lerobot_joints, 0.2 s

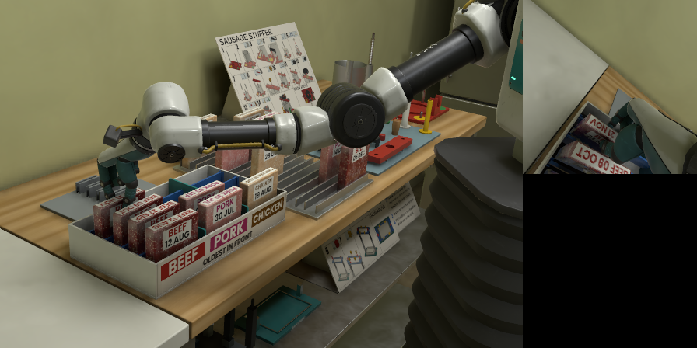R joints 52 -6 38 -33 -67 55, 678 -230 111, -2 1 -100, 72 -70 -2, 9, tips 15 29 124, 15 62 126, 7 45 63, -10 43 56, -22 42 51. Torso joints 448. Base. Camera 616 878 638, -16 -91 -39, -99 15 6
{"j1.pos": 51.9, "j2.pos": -6.5, "j3.pos": 37.6, "j4.pos": -33.0, "j5.pos": -67.3, "j6.pos": 55.5, "grip.pos": 10, "thumb_x.pos": 14.9, "thumb_y.pos": 28.7, "thumb_z.pos": 124.3, "index_x.pos": 15.3, "index_y.pos": 61.5, "index_z.pos": 125.8, "middle_x.pos": 6.7, "middle_y.pos": 44.6, "middle_z.pos": 62.7, "ring_x.pos": -9.9, "ring_y.pos": 42.9, "ring_z.pos": 55.9, "little_x.pos": -21.9, "little_y.pos": 41.8, "little_z.pos": 50.6, "t1.pos": 448.1, "forward.pos": 0.0, "left.pos": 0.0, "turn_left.pos": 0.0}

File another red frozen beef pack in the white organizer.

{"j1.pos": 51.8, "j2.pos": -6.4, "j3.pos": 37.4, "j4.pos": -33.0, "j5.pos": -67.2, "j6.pos": 55.5, "grip.pos": 14, "thumb_x.pos": 14.9, "thumb_y.pos": 24.7, "thumb_z.pos": 124.3, "index_x.pos": 14.8, "index_y.pos": 65.7, "index_z.pos": 125.8, "middle_x.pos": 6.7, "middle_y.pos": 44.0, "middle_z.pos": 63.3, "ring_x.pos": -9.9, "ring_y.pos": 42.3, "ring_z.pos": 55.9, "little_x.pos": -21.6, "little_y.pos": 41.8, "little_z.pos": 50.5, "t1.pos": 448.0, "forward.pos": 0.2, "left.pos": -0.2, "turn_left.pos": 0.0}
